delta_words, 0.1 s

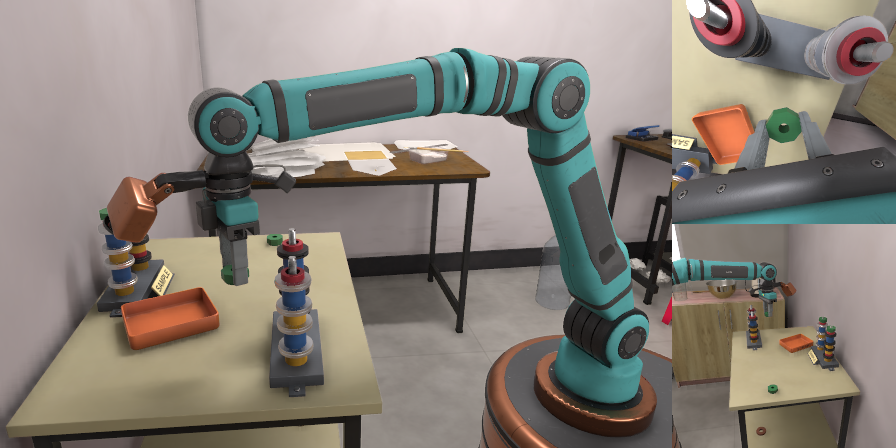R -155 335 693, 0 100 0, 49 0 -87, 38. Camera 489, 0 35 94, 100 1 0

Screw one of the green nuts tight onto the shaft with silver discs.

R right 11 up 27 near 5 ccw 12 close 10
